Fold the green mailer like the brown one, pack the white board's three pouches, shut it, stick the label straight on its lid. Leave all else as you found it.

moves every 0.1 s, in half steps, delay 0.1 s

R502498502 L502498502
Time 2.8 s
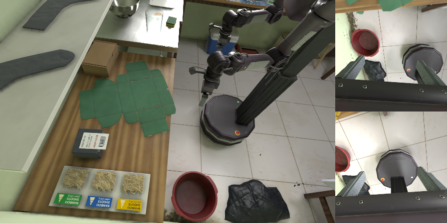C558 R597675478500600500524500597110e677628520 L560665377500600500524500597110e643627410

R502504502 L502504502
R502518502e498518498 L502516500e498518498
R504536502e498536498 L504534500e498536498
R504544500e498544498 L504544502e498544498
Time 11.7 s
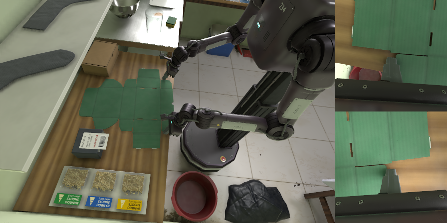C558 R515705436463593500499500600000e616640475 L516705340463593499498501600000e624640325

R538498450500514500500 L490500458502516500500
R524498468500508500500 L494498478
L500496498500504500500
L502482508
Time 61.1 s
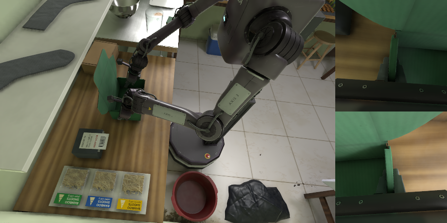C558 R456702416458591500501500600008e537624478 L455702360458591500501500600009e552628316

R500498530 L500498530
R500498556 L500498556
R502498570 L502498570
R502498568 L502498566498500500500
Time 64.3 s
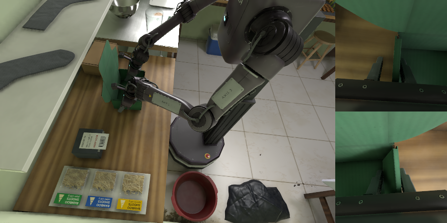C558 R454702433454588508501492600034e538622487 L453702375453588493501509600034e546628324

R504530500 L506530500
R504534502 L506534500
R504532502 L506534500
hold
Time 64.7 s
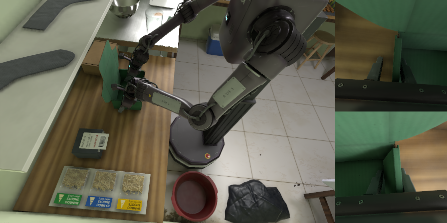C558 R454703432455589508501492600034e537622485 L454703375454589494501507600034e544628325

hold
R502514502
R502498502 L504532498
R504492506490500500500
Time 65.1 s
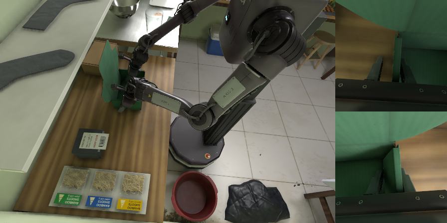C558 R454703433455589508500491600034e538622485 L454703375455589494501507600034e545628325

R504490510482500496500
R500492510488500496500
R498496504496500500500
hold
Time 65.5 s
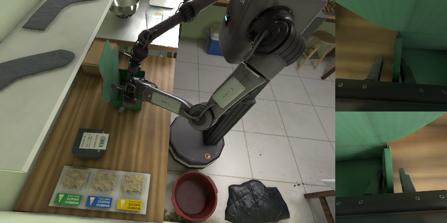C558 R455701434458591500500500600034e540623488 L454703375455589494501507600034e545628325

R500500498500500500494
hold
R498502500500500500494
hold
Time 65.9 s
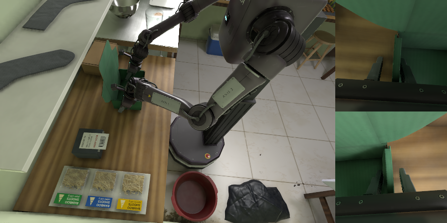C558 R455701434458591500500500600034e540622489 L454703375455589494502507600034e545628325

hold
R500500500500500500494
hold
R500500500500500500494
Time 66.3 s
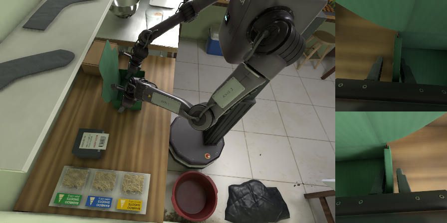C558 R455701434457590500500500600022e540622489 L454703375455589494502507600034e545628325

hold
R498502500500500500494
hold
R498502502500500500497
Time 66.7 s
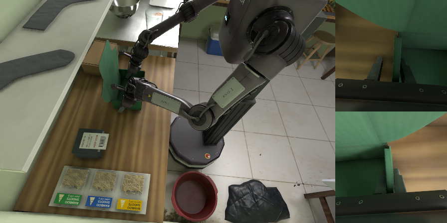C558 R455701434457590500500500600011e540623489 L454703375455589494502507600034e545628325

hold
R498502502500500500497
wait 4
R498502504508500500500
R498504508518500500500
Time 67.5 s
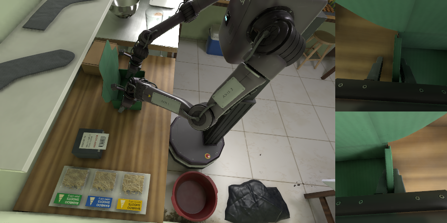C558 R455701434457590501500499600009e540622488 L454703375455589494502507600034e545628325

R498506510522500500500e480494480
R498510512524502500508e478494478
R498510512524502498500
R498508510520504498508
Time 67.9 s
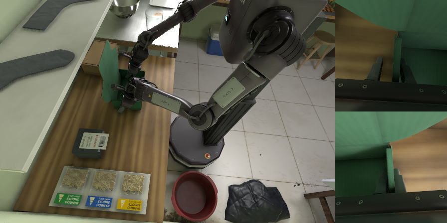C558 R455701434457590507499492600012e538622487 L454703375455589494502507600034e545628325

R500510510
hold
R500508508510502498508
hold
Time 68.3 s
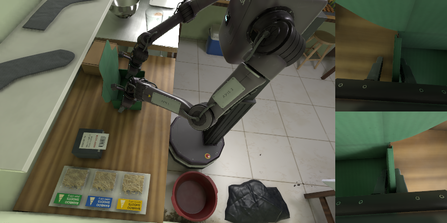C558 R455701435457590511500488599015e537622486 L454703375455589494502507600034e545628325

R500508506508500498508
hold
hold
R500514506504502498500
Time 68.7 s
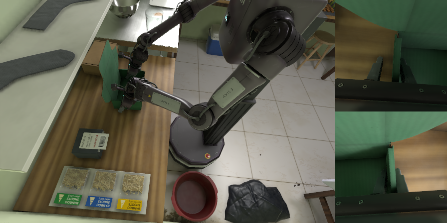C558 R455701435457589512500486599016e537622485 L454703375455589494502507600034e545628325

R500522506
R500528506
R500534506504500498508
R500536506504500498500
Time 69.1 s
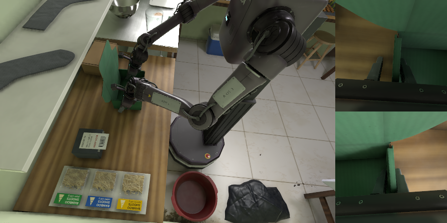C558 R455703435457590511500488599017e537622485 L454703375455589494502507600034e544628326

R502540506
hold
hold
hold
